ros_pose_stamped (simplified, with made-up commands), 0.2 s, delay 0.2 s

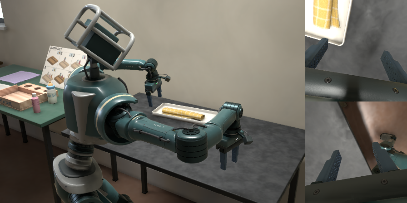R 399 -371 921, 1 0 -100, -95 -31 0, 60. L 453 353 910, 13 9 -99, -80 -58 -16, 100. Base. Camera -308 -1237 1620, 39 84 -38, 90 -44 -3
right_pose: {position: {x: 0.3994, y: -0.3714, z: 0.9211}, orientation: {x: -0.808, y: 0.589, z: -0.003, w: 0.001}}
right_gripper: {position: 0.0596}
left_pose: {position: {x: 0.4526, y: 0.3534, z: 0.9099}, orientation: {x: -0.889, y: 0.451, z: -0.039, w: 0.070}}
left_gripper: {position: 0.1003}
base: {forward: 0.0000, left: 0.0000, turn_left: 0.000}

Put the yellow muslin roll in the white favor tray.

right_pose: {position: {x: 0.3996, y: -0.3715, z: 0.9210}, orientation: {x: -0.808, y: 0.589, z: -0.003, w: 0.001}}
left_pose: {position: {x: 0.4328, y: 0.3609, z: 0.9173}, orientation: {x: -0.891, y: 0.451, z: -0.028, w: 0.048}}
left_gripper: {position: 0.1100}
base: {forward: -0.0001, left: 0.0001, turn_left: 0.000}
